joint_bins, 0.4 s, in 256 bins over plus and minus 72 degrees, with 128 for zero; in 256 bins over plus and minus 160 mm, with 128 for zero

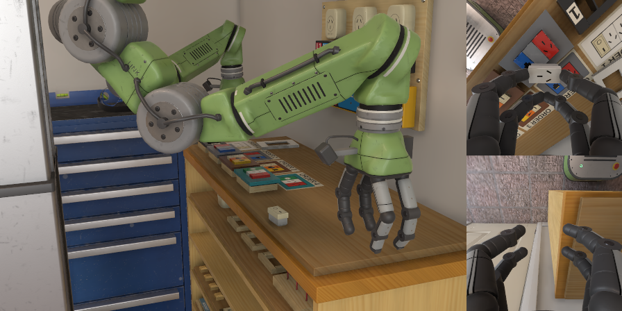R joints 35 -19 47 87 115 153 -11, 367 -395 97, 0 0 -100, -3 100 0, 50, tips 18 -33 146, 18 33 147, -18 34 146, -18 -34 147. L joints 25 -28 58 81 128 134 -31, 402 355 98, 7 8 -99, 71 70 11, 37, tips 18 26 146, 18 -26 146, -18 -5 145, -18 5 145. Torso joints 818. Base. Camera -21 -991 391, 28 93 -25, 95 -30 -2

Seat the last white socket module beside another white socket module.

128 128 128 128 128 128 128 102 128 128 128 128 128 128 128 128 128 128 128 128 155 133 130 115 143 109 55 44 128 128 128 128 128 128 128 128 128 128 128 128 128 128 128 128
